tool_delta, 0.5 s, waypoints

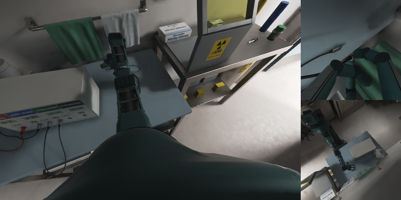R -295 526 577, -73 64 23, -61 -77 20, 21, tips 0 29 105, 13 8 150, -11 6 148. Base. Camera 599, 0 86 51, 100 0 0

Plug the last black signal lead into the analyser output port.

R500534472500500500485t500500500i484490489m516491489 B500500500
